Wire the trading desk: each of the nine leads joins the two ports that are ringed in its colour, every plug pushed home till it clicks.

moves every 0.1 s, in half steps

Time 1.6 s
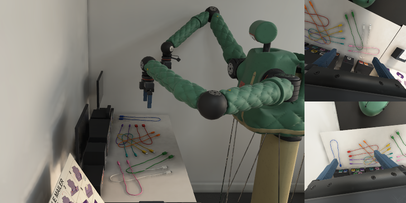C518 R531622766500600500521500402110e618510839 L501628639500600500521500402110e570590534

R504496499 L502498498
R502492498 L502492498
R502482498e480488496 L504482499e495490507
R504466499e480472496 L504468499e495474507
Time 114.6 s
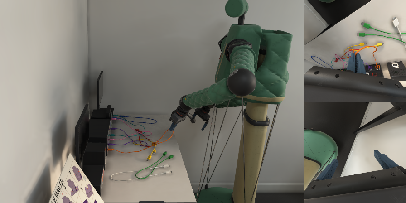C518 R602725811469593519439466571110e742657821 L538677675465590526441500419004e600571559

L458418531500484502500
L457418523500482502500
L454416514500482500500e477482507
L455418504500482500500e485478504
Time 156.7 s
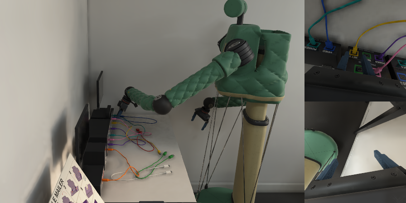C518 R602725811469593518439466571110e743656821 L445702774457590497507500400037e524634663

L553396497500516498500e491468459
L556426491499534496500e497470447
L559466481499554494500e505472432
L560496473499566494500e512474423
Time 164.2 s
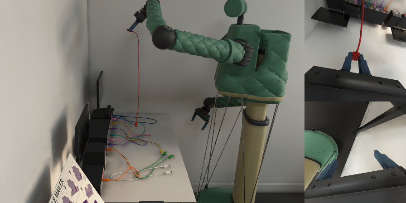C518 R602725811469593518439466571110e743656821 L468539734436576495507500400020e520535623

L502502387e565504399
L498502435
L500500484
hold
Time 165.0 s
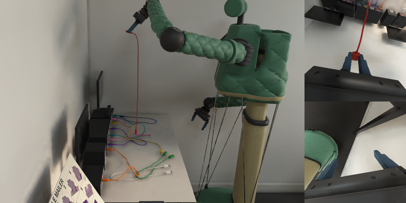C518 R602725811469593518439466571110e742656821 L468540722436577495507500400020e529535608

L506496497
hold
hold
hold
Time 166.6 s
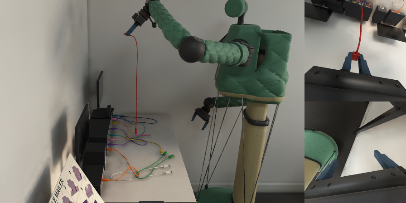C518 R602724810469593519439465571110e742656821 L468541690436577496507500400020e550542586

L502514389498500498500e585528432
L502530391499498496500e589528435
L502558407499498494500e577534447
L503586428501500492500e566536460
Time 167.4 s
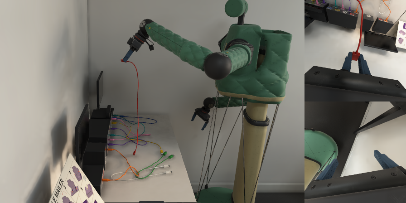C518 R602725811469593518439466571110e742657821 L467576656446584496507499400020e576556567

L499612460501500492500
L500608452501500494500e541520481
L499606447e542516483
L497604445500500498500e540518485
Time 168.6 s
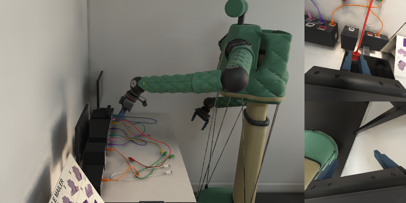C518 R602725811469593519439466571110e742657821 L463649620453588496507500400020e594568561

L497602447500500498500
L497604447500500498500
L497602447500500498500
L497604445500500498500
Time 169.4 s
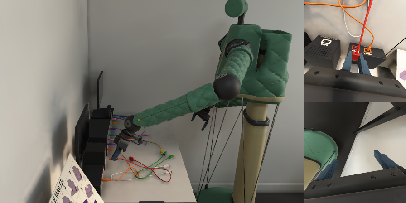C518 R602725810469593519439466571110e742656822 L461692598456590497507500400020e588578564

L500524486
hold
hold
hold
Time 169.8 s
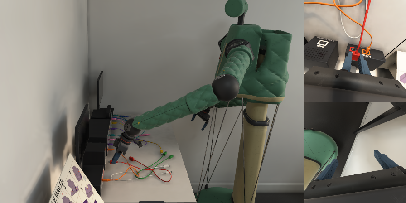C518 R602725811469593519439466571110e742656822 L461694596456590497507500400020e586579564

hold
hold
L499496504
L497496506
L497496506
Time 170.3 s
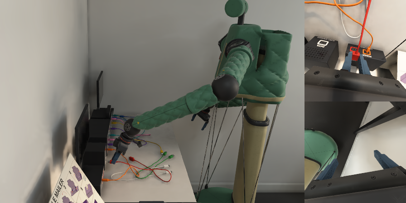C518 R602725811469593519439466571110e742656822 L460695597456590497507500400020e586579564

hold
hold
L500522502
L498552502500500498500
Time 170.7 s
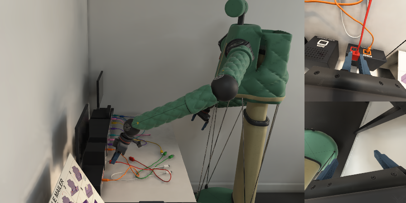C518 R602725811469593519439466571110e742656822 L460696597456590497507500400020e585580565

L494570501
L490572501498500498500
L482550500
L478522499
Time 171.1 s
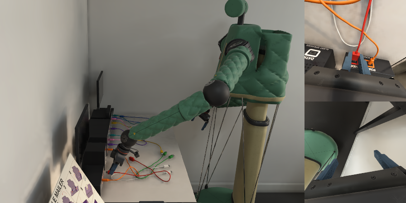C518 R602725811469593519439466571110e742657821 L457711597458591497507500400020e578587570

L480502499500498500500
L484496502
L484496502500500500500
L482496502
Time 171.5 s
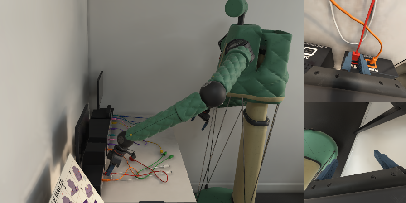C518 R602725811469593518439465571110e742656822 L453712596459591497507500400020e575589571

L478496499e478500511
L476496499e483502510
L478496499e487506508
L486496500
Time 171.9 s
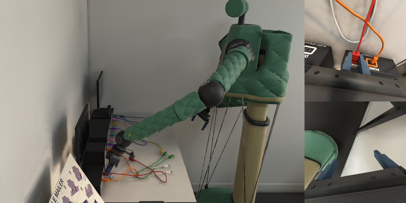C518 R602725811469593518439466571110e742657821 L452712596460592497507500400020e573589572

L494496501
L502496502
L504496502
hold
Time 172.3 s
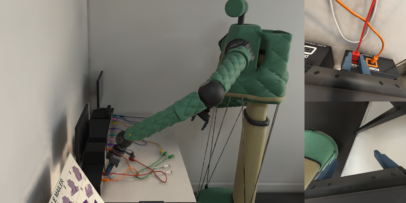C518 R602725810469593519439466571110e742657821 L452712596459591497507500400020e573588572

hold
L501496504500500500513
hold
hold
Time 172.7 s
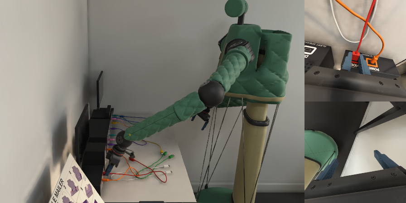C518 R602725811469593519439466571110e742656821 L452712596459591496507499400024e573588572

hold
hold
hold
L510484501
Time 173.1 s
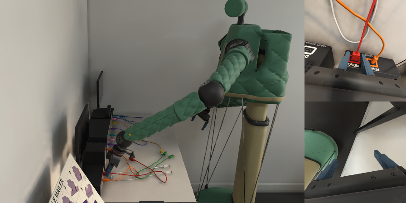C518 R602725811469593519439466571110e742656821 L452712597459591497507500400033e574588572

L522462503
L534436504
L544414506500502502500
L547420526499510506500
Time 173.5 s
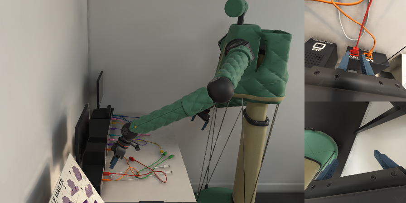C518 R602725811469593519439466571110e742656822 L460698597458590497506499400033e582582567

L549446561500522512500
L549476591502534516500
L545492604503540521500
L541498610505542523500e515496494
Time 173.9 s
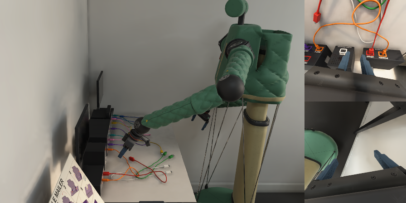C518 R602725811469593519439466571110e742656822 L469694617447584510481500402033e591579563

L544500612505544523500
L544496614507546521500
L548500617511546522500
L542512602512540520500
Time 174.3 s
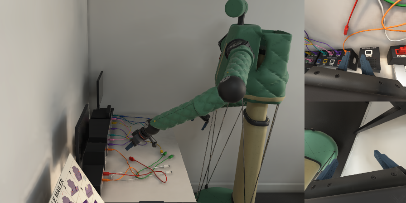C518 R602725811469593519439466571110e742657821 L479695641441574534450500413033e593580562

L534538581508532513500
L520552547505518507500
L509556523503508504500
L503540506
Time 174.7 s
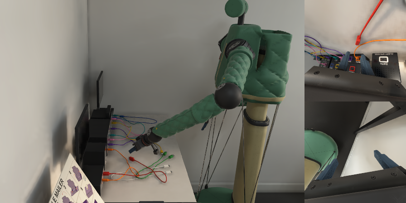C518 R602725811469593519439466571110e742657821 L482704649442569543440500420033e591588564

L504516501
L504498501
hold
hold
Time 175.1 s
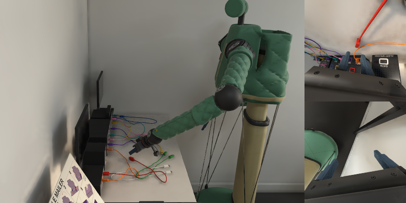C518 R602725811469593519439466571110e742657821 L482707649442569543440500420033e591590565

L500520502500500500495
L500544502
L502552500
L502544500
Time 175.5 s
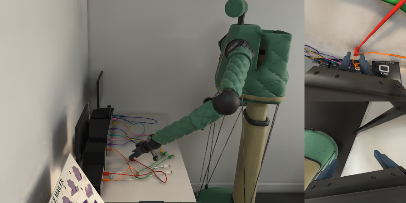C518 R602725811469593519439466571110e742657821 L482716649442569544440500420028e590596567

L502526500
hold
L502496502
hold
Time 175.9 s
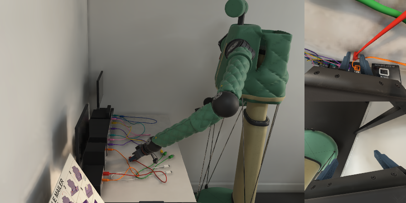C518 R602725811469593519439466571110e742657821 L482718649442569543440500420028e590599568

hold
hold
L502498502500498498472
hold
hold
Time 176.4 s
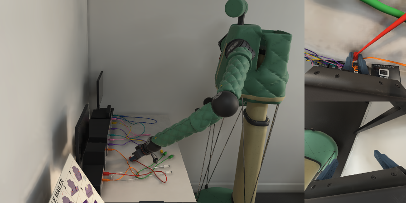C518 R602725811469593519439466571110e742657821 L482719649443570543441501420011e589599568

hold
hold
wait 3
L502472500
L502446500
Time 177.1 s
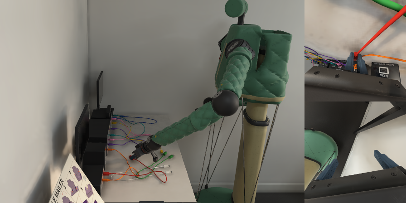C518 R602725811469593519439466571110e742657821 L482715649442570543441501419011e589597567

L504430502
L502424502
L502428502
L502444502
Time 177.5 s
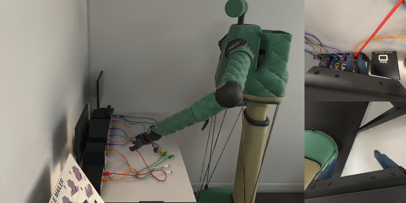C518 R602725811469593519439466571110e742657821 L482701649442570543441501419011e591586564

L502470502
L502490502
hold
hold
hold
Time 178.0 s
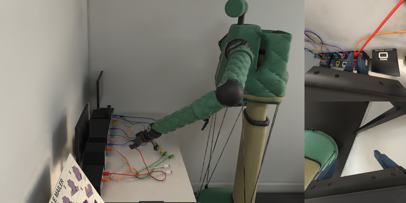C518 R602725811469593519439466571110e742657821 L482699649443570543441501419011e591584563

hold
L504496502
hold
L504496501
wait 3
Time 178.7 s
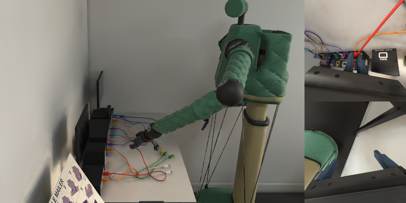C518 R602725811469593519439466571110e742657821 L482698649443570543441501419011e592584563

L497490510491496507500e500508502
L490482515482492512500e502516502
L483476520476488515500
L473468525463482522500
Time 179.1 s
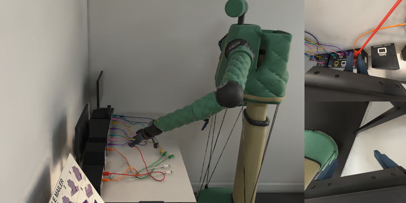C518 R602725811469593519439466571110e742657821 L480696652436570532445488417011e591587564

L466460532452476528500
L463458536446472529500
L465462534444472527500
L465470534445472523500
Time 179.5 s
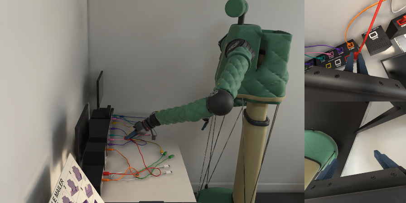C518 R602725811469593519439466571110e742657821 L472688658420560494467448422011e582600571

L467478536443472521500
L467484534441472517500
L467484534438472514500
L467480534438472510500
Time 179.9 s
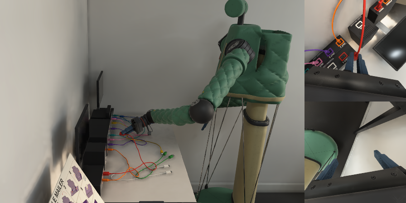C518 R602725811469593519439466571110e742657821 L464685665418538456489416447011e565616588

L469476538439472506500
L469476536441474505500e417536598
L471476535445476501500
L476478527456480500500
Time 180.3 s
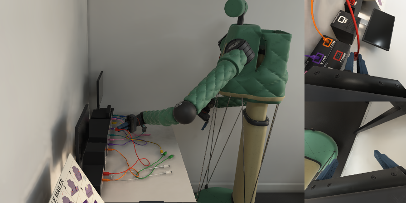C518 R602725811469593519439466571110e742656821 L458681672427513433499402482011e549625608

L485484520468484500500
L495490509
L499494504496498499500
hold
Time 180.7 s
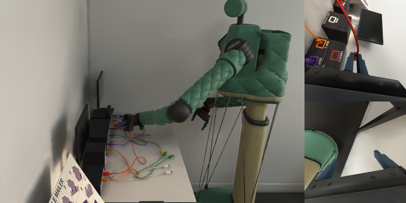C518 R602725811469593519439466571110e742656821 L455679675434500425500400501011e544627614

hold
L502496502
hold
L500516500500506500500
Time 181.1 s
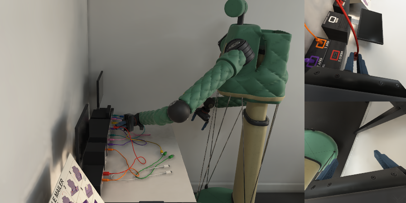C518 R602725811469593519439466571110e742656821 L454679675433500426500400501011e544627615

L496542499500512500500
L494562497500516500500e505516507
L490572499502518500500e505516509
L484558498502514498500
